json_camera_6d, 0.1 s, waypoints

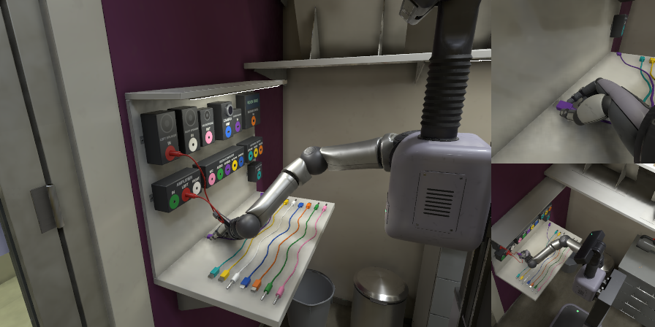R -107 244 996, -72 59 36, 23 -30 93, 5, tips 14 27 105, 13 53 106, 6 37 60, -8 34 54. Base. Camera 534, -4 -95 -30
{"arm": {"position": [-0.107, 0.244, 0.996], "rotation": [-0.653, -0.753, -0.084, 0.225, -0.299, 0.927], "gripper": 0.005, "thumb": [0.014, 0.027, 0.105], "index": [0.013, 0.053, 0.106], "middle": [0.006, 0.037, 0.060], "ring": [-0.008, 0.034, 0.054]}, "base": [0.000, 0.000, 0.000]}

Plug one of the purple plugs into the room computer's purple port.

{"arm": {"position": [-0.108, 0.231, 0.992], "rotation": [-0.653, -0.753, -0.078, 0.231, -0.297, 0.927], "gripper": 0.000, "thumb": [0.014, 0.041, 0.100], "index": [0.015, 0.039, 0.101], "middle": [0.006, 0.037, 0.057], "ring": [-0.008, 0.034, 0.051]}, "base": [0.000, 0.000, 0.000]}
